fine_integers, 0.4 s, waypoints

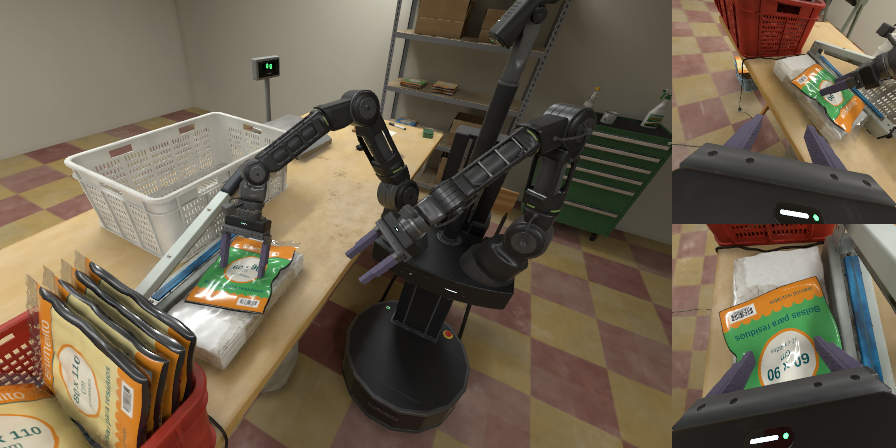R 514 -472 91, 41 9 -91, 21 -98 0, 100. L 427 -176 183, 52 -53 -67, -64 -76 10, 72. Camera 958 -8 712, -73 -33 -59, -46 88 8
51412,-47174,9095,-30027,-3126,-6668,10031,42704,-17628,18305,24380,-8323,10236,7161

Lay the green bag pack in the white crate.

51420,-47189,7623,-30035,-3140,-6682,10031,42703,-17617,18310,24375,-8324,10228,7161
